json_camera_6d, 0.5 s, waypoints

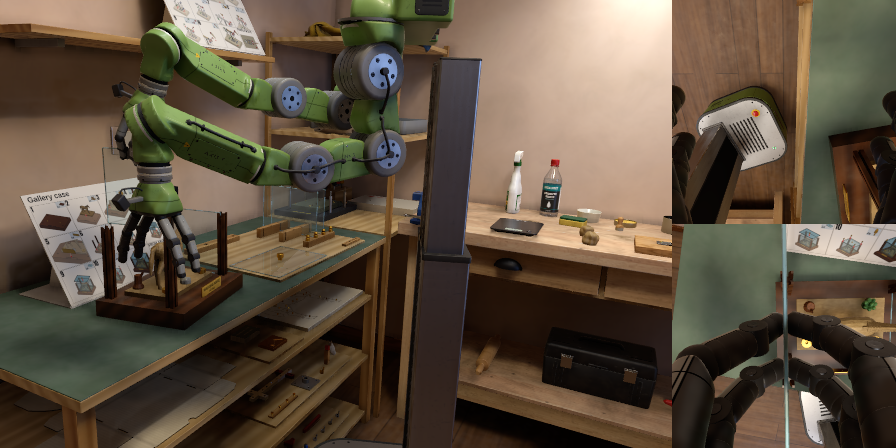R -450 -149 1209, -38 88 30, 26 -21 94, 0, tips 18 -5 146, 18 8 146, -18 8 146, -18 -5 146. L -328 68 1010, -4 97 23, -87 -14 47, 126, tips 18 74 147, 18 -74 147, -18 -74 147, -18 74 147. Base. Camera 1356, 4 -97 -23
{"right": {"position": [-0.450, -0.149, 1.209], "rotation": [-0.890, -0.432, 0.149, 0.259, -0.209, 0.943], "gripper": 0.000, "thumb": [0.018, -0.005, 0.146], "index": [0.018, 0.008, 0.146], "middle": [-0.018, 0.008, 0.146], "ring": [-0.018, -0.005, 0.146]}, "left": {"position": [-0.328, 0.068, 1.010], "rotation": [-0.491, 0.185, -0.852, -0.871, -0.145, 0.470], "gripper": 0.126, "thumb": [0.018, 0.074, 0.147], "index": [0.018, -0.074, 0.147], "middle": [-0.018, -0.074, 0.147], "ring": [-0.018, 0.074, 0.147]}, "base": [0.000, 0.000, 0.000]}

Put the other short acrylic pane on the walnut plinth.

{"right": {"position": [-0.452, -0.137, 1.214], "rotation": [-0.900, -0.408, 0.151, 0.251, -0.203, 0.946], "gripper": 0.000, "thumb": [0.018, 0.016, 0.134], "index": [0.018, -0.022, 0.127], "middle": [-0.018, -0.023, 0.127], "ring": [-0.018, 0.026, 0.126]}, "left": {"position": [-0.328, 0.068, 1.011], "rotation": [-0.491, 0.184, -0.852, -0.871, -0.144, 0.470], "gripper": 0.126, "thumb": [0.018, 0.074, 0.147], "index": [0.018, -0.074, 0.147], "middle": [-0.018, -0.074, 0.147], "ring": [-0.018, 0.074, 0.147]}, "base": [0.000, 0.000, 0.000]}
